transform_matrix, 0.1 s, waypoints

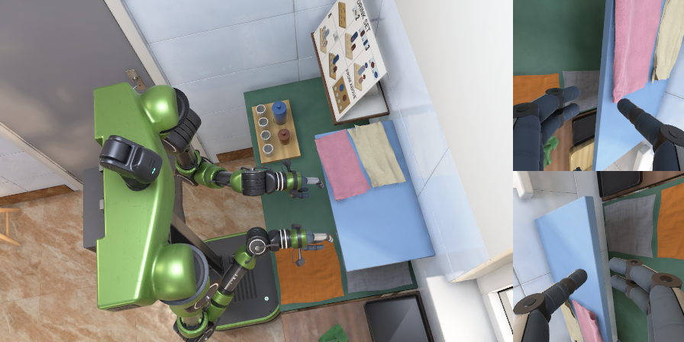R 449 -110 392, 71 -5 -70, -70 5 -71, 26, tips 0 -22 146, 12 21 146, -12 21 146. L 449 72 409, 57 -2 -82, 82 -3 57, 44, tips 0 31 146, 12 -30 147, -12 -30 147. Base. Camera 359 -444 1825, -6 40 -91, 98 -16 -13
right matrix: -0.072 -0.701 0.709 0.449 -0.997 0.052 -0.050 -0.110 -0.002 -0.711 -0.703 0.392; gripper: 0.026; thumb: 0.000 -0.022 0.146; index: 0.012 0.021 0.146; middle: -0.012 0.021 0.146
left matrix: 0.032 0.822 0.569 0.449 1.000 -0.026 -0.017 0.072 0.001 0.569 -0.822 0.409; gripper: 0.044; thumb: 0.000 0.031 0.146; index: 0.012 -0.030 0.147; middle: -0.012 -0.030 0.147
base: 0.000 0.000 0.000

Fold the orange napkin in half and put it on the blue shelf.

right matrix: -0.079 -0.690 0.719 0.449 -0.997 0.057 -0.054 -0.109 -0.003 -0.721 -0.692 0.392; middle: -0.012 0.020 0.147
left matrix: 0.025 0.822 0.569 0.449 1.000 -0.021 -0.014 0.073 0.001 0.569 -0.823 0.410; thumb: 0.000 0.032 0.146
base: -0.005 -0.089 -0.001
